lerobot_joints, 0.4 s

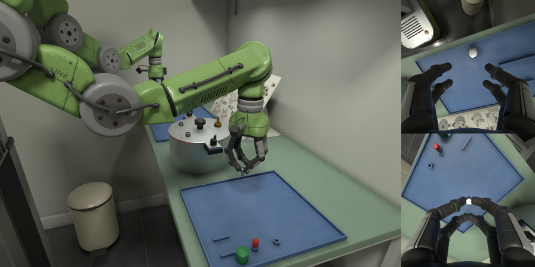R joints 0 -14 52 67 131 133 8, 480 -196 133, 1 -1 -100, -56 83 -1, 6, tips 19 -9 146, 18 13 146, -18 4 146, -18 -5 146. L joints 38 7 39 59 131 134 -24, 451 490 148, 0 0 -100, 44 90 0, 61, tips 19 38 146, 18 -39 147, -18 -39 146, -18 39 146. Torso joints 845. Base. Camera 141 -639 465, 39 83 -41, 90 -43 -1
{"right_j1.pos": -0.3, "right_j2.pos": -13.8, "right_j3.pos": 52.1, "right_j4.pos": 67.2, "right_j5.pos": 130.6, "right_j6.pos": 132.8, "right_j7.pos": 7.6, "right_grip.pos": 5, "right_thumb_x.pos": 18.9, "right_thumb_y.pos": -9.0, "right_thumb_z.pos": 145.5, "right_index_x.pos": 18.4, "right_index_y.pos": 12.8, "right_index_z.pos": 145.5, "right_middle_x.pos": -18.4, "right_middle_y.pos": 3.8, "right_middle_z.pos": 145.7, "right_ring_x.pos": -18.4, "right_ring_y.pos": -5.3, "right_ring_z.pos": 145.5, "left_j1.pos": 38.3, "left_j2.pos": 6.8, "left_j3.pos": 39.5, "left_j4.pos": 59.3, "left_j5.pos": 130.5, "left_j6.pos": 133.7, "left_j7.pos": -24.1, "left_grip.pos": 48, "left_thumb_x.pos": 18.8, "left_thumb_y.pos": 38.4, "left_thumb_z.pos": 146.5, "left_index_x.pos": 18.4, "left_index_y.pos": -38.7, "left_index_z.pos": 146.8, "left_middle_x.pos": -18.4, "left_middle_y.pos": -38.8, "left_middle_z.pos": 146.3, "left_ring_x.pos": -18.4, "left_ring_y.pos": 38.8, "left_ring_z.pos": 146.4, "t1.pos": 844.5, "forward.pos": 0.0, "left.pos": 0.0, "turn_left.pos": 0.0}

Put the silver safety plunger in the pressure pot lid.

{"right_j1.pos": -16.6, "right_j2.pos": -11.7, "right_j3.pos": 58.9, "right_j4.pos": 64.7, "right_j5.pos": 121.2, "right_j6.pos": 146.6, "right_j7.pos": 14.3, "right_grip.pos": 0, "right_thumb_x.pos": 18.9, "right_thumb_y.pos": 20.5, "right_thumb_z.pos": 126.9, "right_index_x.pos": 18.4, "right_index_y.pos": -27.8, "right_index_z.pos": 117.6, "right_middle_x.pos": -18.4, "right_middle_y.pos": -36.6, "right_middle_z.pos": 113.3, "right_ring_x.pos": -18.4, "right_ring_y.pos": 33.4, "right_ring_z.pos": 114.9, "left_j1.pos": 38.3, "left_j2.pos": 6.9, "left_j3.pos": 39.4, "left_j4.pos": 59.3, "left_j5.pos": 130.6, "left_j6.pos": 133.7, "left_j7.pos": -24.1, "left_grip.pos": 49, "left_thumb_x.pos": 18.8, "left_thumb_y.pos": 38.6, "left_thumb_z.pos": 146.5, "left_index_x.pos": 18.4, "left_index_y.pos": -38.6, "left_index_z.pos": 146.8, "left_middle_x.pos": -18.4, "left_middle_y.pos": -39.1, "left_middle_z.pos": 146.3, "left_ring_x.pos": -18.4, "left_ring_y.pos": 39.4, "left_ring_z.pos": 146.3, "t1.pos": 844.5, "forward.pos": 0.0, "left.pos": 0.0, "turn_left.pos": 0.0}
